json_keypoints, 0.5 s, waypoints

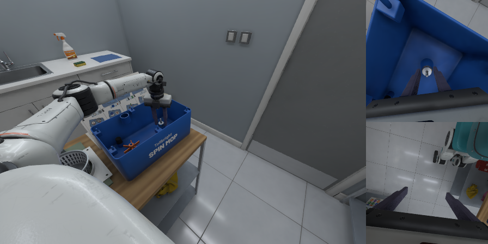R 301 -301 322, 0 0 -100, 0 100 0, 128. L 538 469 87, -1 -1 -100, 45 -89 0, 42. Base. Head 34 40. Camera 140 48 569, 63 43 -65, 56 -83 0
{"right": {"points": [300.8, -300.3, 441.8, 300.7, -374.5, 322.0, 300.7, -226.5, 321.7]}, "left": {"points": [538.8, 469.3, 206.6, 552.1, 441.0, 86.7, 523.9, 496.3, 86.6]}, "base": [0.0, 0.0, 0.000], "head": [0.599, 0.701]}

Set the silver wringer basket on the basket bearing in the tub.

{"left": {"points": [526.1, 473.6, 264.3, 539.5, 445.2, 144.4, 511.3, 500.6, 144.3]}, "base": [-0.1, 0.0, 0.000]}
